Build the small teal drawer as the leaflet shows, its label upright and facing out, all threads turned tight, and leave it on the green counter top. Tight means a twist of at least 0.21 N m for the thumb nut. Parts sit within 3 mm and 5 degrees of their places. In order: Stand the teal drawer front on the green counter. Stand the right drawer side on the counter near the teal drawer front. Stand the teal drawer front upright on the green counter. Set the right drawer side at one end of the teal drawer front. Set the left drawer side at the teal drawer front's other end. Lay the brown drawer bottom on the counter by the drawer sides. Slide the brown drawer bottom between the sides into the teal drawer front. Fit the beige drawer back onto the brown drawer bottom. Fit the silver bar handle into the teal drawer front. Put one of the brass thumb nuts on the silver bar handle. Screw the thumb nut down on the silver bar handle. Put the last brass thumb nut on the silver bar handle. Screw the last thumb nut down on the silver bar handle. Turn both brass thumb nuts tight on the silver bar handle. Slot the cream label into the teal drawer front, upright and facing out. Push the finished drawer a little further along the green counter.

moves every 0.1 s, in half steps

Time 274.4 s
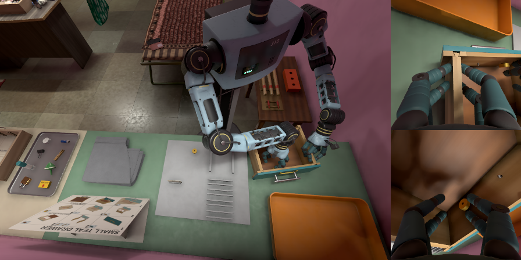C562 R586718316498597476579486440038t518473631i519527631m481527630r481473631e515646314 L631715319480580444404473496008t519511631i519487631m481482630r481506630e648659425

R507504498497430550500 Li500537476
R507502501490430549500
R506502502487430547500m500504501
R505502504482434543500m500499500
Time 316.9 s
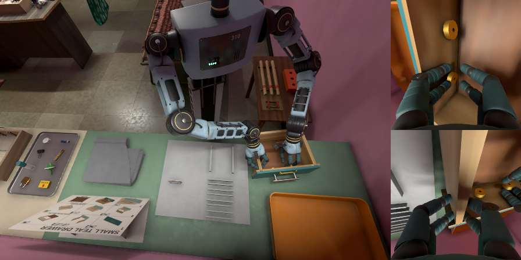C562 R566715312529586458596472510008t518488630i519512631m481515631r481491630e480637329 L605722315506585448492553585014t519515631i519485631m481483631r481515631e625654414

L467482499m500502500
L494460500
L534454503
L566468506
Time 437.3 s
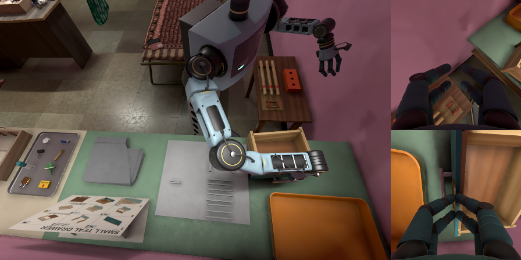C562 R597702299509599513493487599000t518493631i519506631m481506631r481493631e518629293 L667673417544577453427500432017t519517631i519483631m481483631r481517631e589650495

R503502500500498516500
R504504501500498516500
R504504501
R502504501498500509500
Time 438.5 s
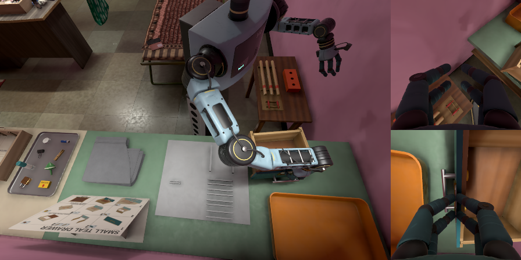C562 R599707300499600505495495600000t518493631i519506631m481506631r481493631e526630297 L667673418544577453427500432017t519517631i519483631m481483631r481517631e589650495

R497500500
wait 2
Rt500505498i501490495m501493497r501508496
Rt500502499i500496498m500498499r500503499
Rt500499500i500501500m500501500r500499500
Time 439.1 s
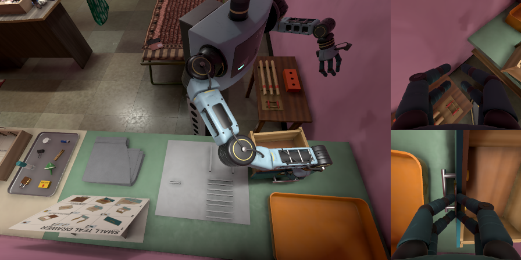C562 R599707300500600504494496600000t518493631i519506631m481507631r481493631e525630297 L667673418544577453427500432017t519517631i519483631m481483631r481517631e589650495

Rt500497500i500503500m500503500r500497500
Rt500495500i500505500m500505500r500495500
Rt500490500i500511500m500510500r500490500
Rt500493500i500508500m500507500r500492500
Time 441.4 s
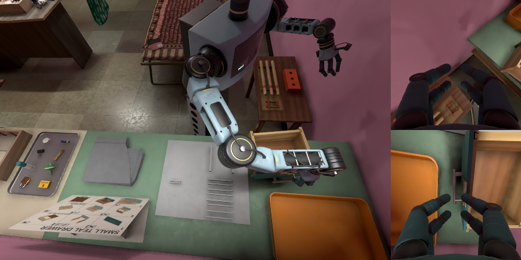C562 R599694293500600504494496600018t518483631i519517631m481517631r481483631e524623294 L667673417544577453427500432017t519517631i519483631m481483631r481517631e589650495

hold
hold
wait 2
R497476503502504501500t500491500i500509500m500509500r500491500
R498456509500512503500
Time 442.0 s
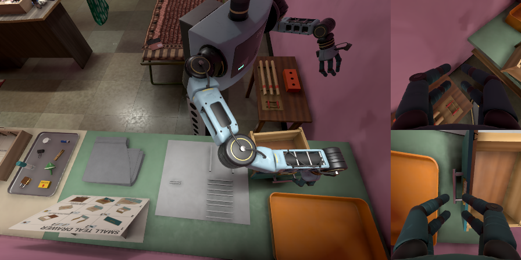C562 R599694293500600504495496600021t518481631i519519632m481519631r481481631e524623294 L667673417544577453427500432017t519517631i519483631m481483631r481517631e589650495

R496456520502530507500
R496476533502548510500
R497494544504566514500
R497502550504576517500e522502511
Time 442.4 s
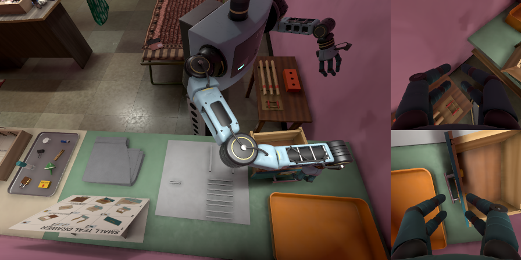C562 R599689298495600506523495597035t518474631i519526632m481526631r481474631e525622294 L667673418544577453427500432017t519517631i519483631m481483631r481517631e589650495

R498504553506580518500
R496504554509582518500
R495506556510584516500
R493506555513584516500
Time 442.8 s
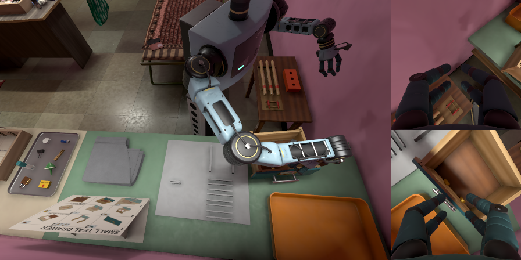C562 R599689307490599514565496575036t518474631i519526632m481526631r481474631e528623296 L667673418544577453427500432017t519517631i519483631m481483631r481517631e589650495

R493506555515584513500
R493506552517584511500
R493504552516584509500
R493504552518584507500e472516492
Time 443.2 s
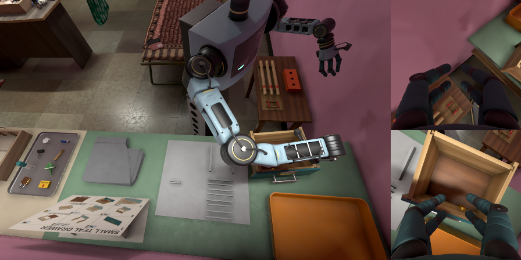C562 R598690315493596525591496542036t518474631i519526632m481526631r481474631e526627296 L667673418544577453427500432017t519517631i519483631m481483631r481517631e589650495

R492504553519584505500
R492506553520584504500
R491506555520584501500
R491506555520584498500
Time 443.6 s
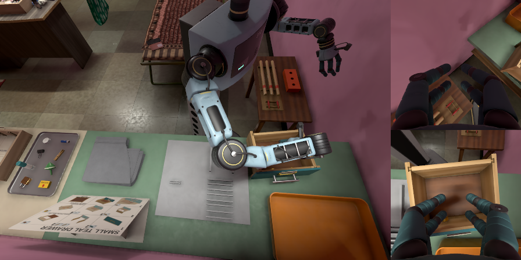C562 R597692326507593536599497489036t518474631i519526632m481526631r481474631e519630294 L667673417544577453427500432017t519517631i519483631m481483631r481517631e589650495

R492504556519584495500
R492506556521584494500
R492504556519584493500e441516495
R489506556518584491500
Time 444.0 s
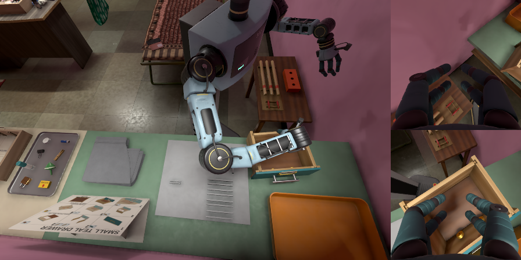C562 R597693335528588537582497444036t518474631i519526632m481526631r481474631e509634293 L667673417544577453427500432017t519517631i519483631m481483631r481517631e589650495

R491506558516584487500
R490506559514584486500
R491506560513582485500
R491504560511582483500
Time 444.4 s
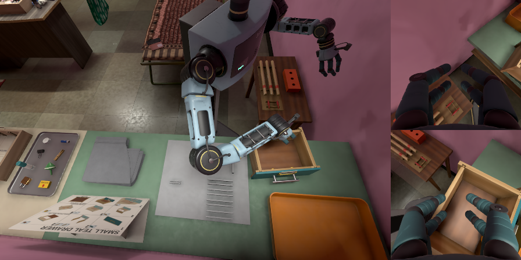C562 R596694343547584527552497415036t518474631i519526632m481526631r481474631e502638295 L667673417544577453427500432017t519517631i519483631m481483631r481517631e589650495

R494504557510578482500
R494504550507572482500
R496518539506556487500
R498534524503538490500
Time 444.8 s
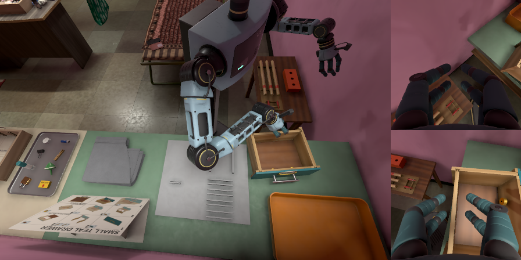C562 R596696352562578507511499401036t518474631i519526632m481526631r481474631e499650302 L667673418544577453427500432017t519517631i519483631m481483631r481517631e589650495

R498532512502520494500
R496520505
hold
hold
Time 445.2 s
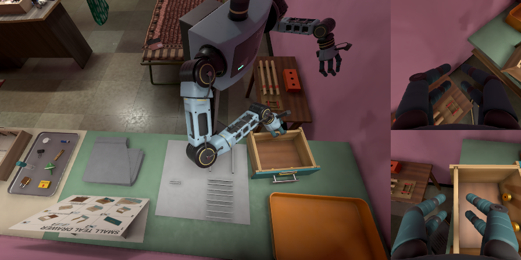C562 R596699352564577503505500400036t518474631i519526632m481526631r481474631e498654306 L667673417544577453427500432017t519517631i519483631m481483631r481517631e589650495

R497500500
hold
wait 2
R498520499e503502503
R501542498e502506507
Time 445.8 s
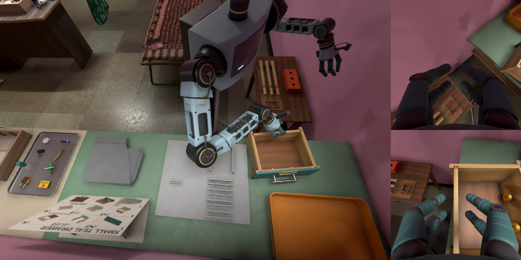C562 R596700352564577503505500400036t518474631i519526632m481526631r481474631e498654306 L667673418544577453427500432017t519517631i519483631m481483631r481517631e589650495

R501558498e501512511
R500562500e498514514
R497558500e498514514
R497552500e498512514
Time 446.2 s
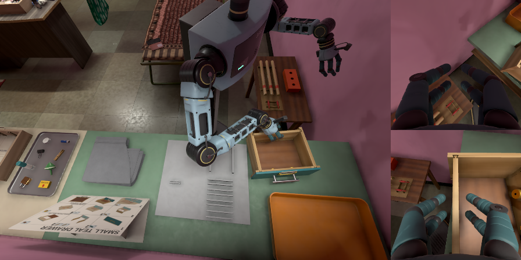C562 R596711352564577503506500400036t518474631i519526632m481526631r481474631e498656308 L667673418544577453427500432017t519517631i519483631m481483631r481517631e589650495

R497534500e499508510
hold
hold
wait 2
Rt500505500i500494500m500495500r500506500
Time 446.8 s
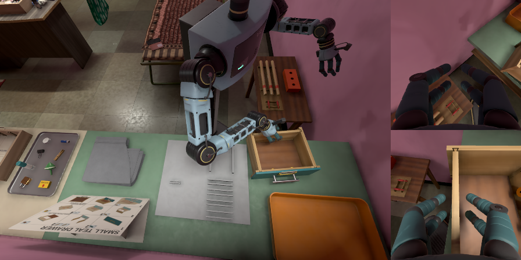C562 R596714352564577503506500400036t518474631i519526632m481526631r481474631e498657309 L667673418544577453427500432017t519517631i519483631m481483631r481517631e589650495

hold
Rt500505500i500494500m500495500r500506500
Rt500505500i500494500m500495500r500506500
Rt500505500i500494500m500495500r500506500
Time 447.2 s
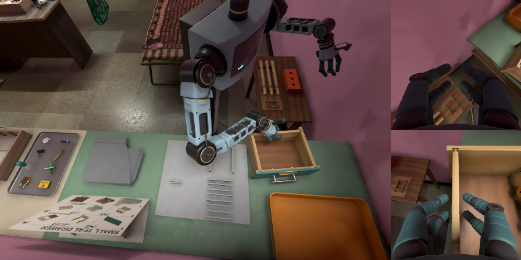C562 R596714352564577503506500400023t518480631i519519632m481521631r481481631e498657309 L667673418544577453427500432017t519517631i519483631m481483631r481517631e589650495

Rt500505500i500494500m500495500r500506500
Rt500505500i500494500m500495500r500506500
Rt500505500i500494500m500495500r500506500
Rt500505500i500494500m500495500r500506500
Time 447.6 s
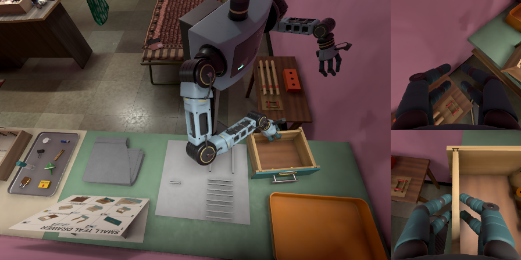C562 R596714352564577503506500400010t518487631i519513632m481515631r481487632e498657309 L667673418544577453427500432017t519517631i519483631m481483631r481517631e589650495

Ri500499499m500495500r500501499
Rt501500500m500498500r500500499
Rt500510495i500482491m500485493r500517492
Rt500520489i500468482m500472484r500532482
Rt500527484i500461473m500464474r500540472
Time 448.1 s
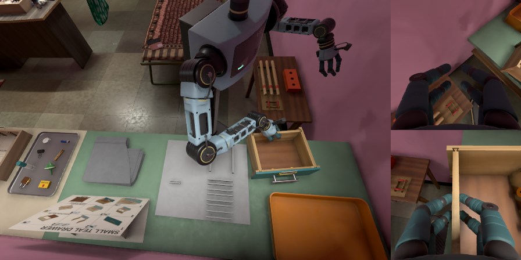C562 R596714352564577503506500400007t518489631i519511631m481511631r481488631e498657309 L667674418544577453427500432017t519517631i519483631m481483631r481517631e589650495

R500498494
R504498485t500525485r500538473
R508498475m500465475
R507498470
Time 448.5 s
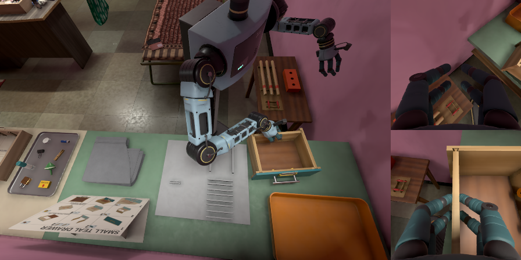C562 R597714351564577504505500400005t518489630i519511631m481511630r481489631e498656309 L667673418544576453427500432017t519517631i519483631m481483631r481517631e589650495

R504498467
R500498466
R497498469
hold
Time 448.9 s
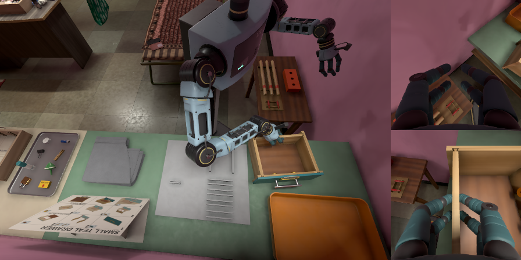C562 R598714346564577504505500400005t518489630i519511631m481511630r481489631e498655307 L667674418544576453427500432017t519517631i519483631m481483631r481517631e589650495

R496498489
hold
hold
hold
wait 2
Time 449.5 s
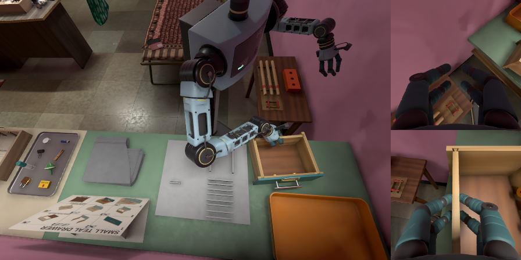C562 R598714345564577503505500400005t518489630i519511631m481511630r481489631e497654307 L667673418544577453427500432017t519517631i519483631m481483631r481517631e589650495

R496498499
hold
R493500499
R493500499
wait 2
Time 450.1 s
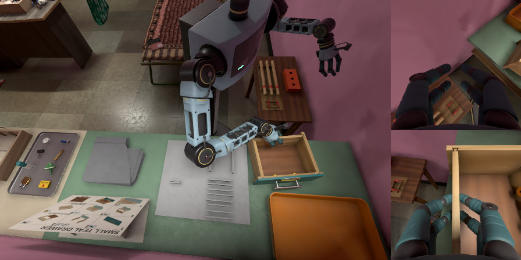C562 R597714345564577503505500400005t518489630i519511631m481511630r481490631e497654306 L667674418544577453427500432017t519517631i519483631m481483631r481517631e589650495

R496498499
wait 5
Rt500513494i500479490m500480490r500521489
Rt500501500i500501500m500501500r500501500
Rt500498500i500502500m500502500r500498500
